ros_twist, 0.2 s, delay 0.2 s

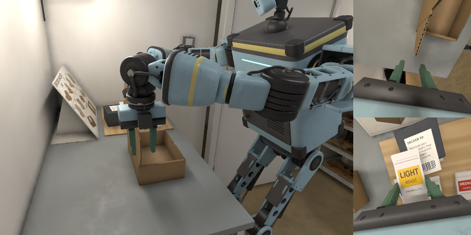R 497 -426 928, 20 -2 -98, -8 -100 1, 64. L 623 143 992, -3 1 -100, -100 7 3, 40. Base. Camera 770 657 1301, -39 -84 -38, -91 40 5

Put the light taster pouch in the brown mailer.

right_twist: {linear: {x: -0.057, y: 0.262, z: 0.006}, angular: {x: 0.00, y: 0.00, z: 0.00}}
right_gripper: {position: 0.061}
left_twist: {linear: {x: 0.000, y: 0.000, z: 0.000}, angular: {x: 0.00, y: 0.00, z: 0.00}}
left_gripper: {position: 0.040}
cmd_vel: {linear: {x: 0.000, y: 0.000}, angular: {z: 0.00}}
